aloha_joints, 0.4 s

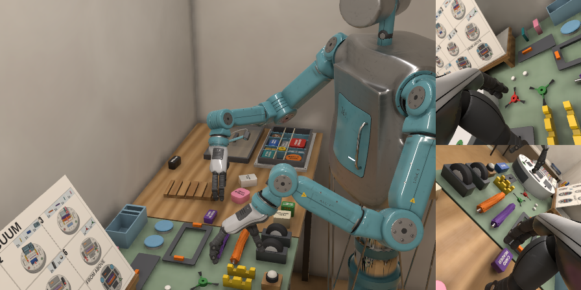R joints 36 29 -35 92 62 -72 -36, 484 -138 862, -1 0 -100, 39 92 0, 67, tips 15 6 124, 24 88 125, 7 88 125. L joints 27 25 -20 107 17 -84 25, 524 239 907, 0 0 -100, -100 0 0, 96, tips 15 12 123, 21 -106 124, 4 -106 125. Torso joints 345. Base. Camera 758 1203 1668, -18 -89 -43, -98 21 -3
[0.476, 0.438, -0.342, 1.870, 0.302, -1.459, 0.430, 1.00, 0.015, 0.012, 0.123, 0.021, -0.106, 0.124, 0.004, -0.106, 0.125, 0.627, 0.501, -0.606, 1.609, 1.075, -1.252, -0.634, 0.70, 0.015, 0.006, 0.124, 0.024, 0.088, 0.125, 0.007, 0.088, 0.125, 0.345, 0.000, 0.000, 0.000]

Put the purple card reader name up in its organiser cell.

[0.475, 0.438, -0.341, 1.870, 0.303, -1.458, 0.430, 1.00, 0.015, 0.012, 0.123, 0.021, -0.106, 0.124, 0.004, -0.106, 0.125, 0.675, 0.355, -0.645, 1.426, 0.895, -1.133, -0.501, 0.71, 0.015, 0.005, 0.124, 0.024, 0.088, 0.125, 0.007, 0.088, 0.125, 0.345, 0.000, 0.000, 0.000]
